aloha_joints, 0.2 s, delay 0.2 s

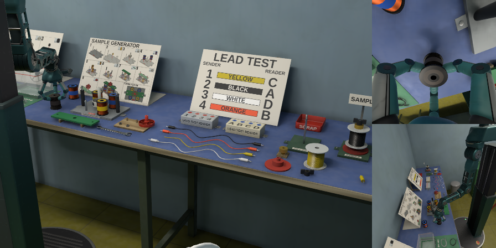R joints -15 -1 87 12 -47 161, 424 110 46, 0 0 -100, -88 -48 0, 40, tips 0 -29 137, 24 14 138, -24 14 138. Torso joints 835. Base. Camera -1323 -1158 791, 87 30 -39, 33 -94 0
[-0.265, -0.010, 1.516, 0.206, -0.829, 2.819, 0.27, 0.000, -0.029, 0.137, 0.024, 0.014, 0.138, -0.024, 0.014, 0.138, 0.835, 0.000, 0.000, 0.000]

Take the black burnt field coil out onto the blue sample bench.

[-0.265, -0.009, 1.515, 0.206, -0.827, 2.819, 0.28, 0.000, -0.031, 0.138, 0.025, 0.014, 0.138, -0.026, 0.015, 0.138, 0.835, 0.000, 0.000, 0.000]
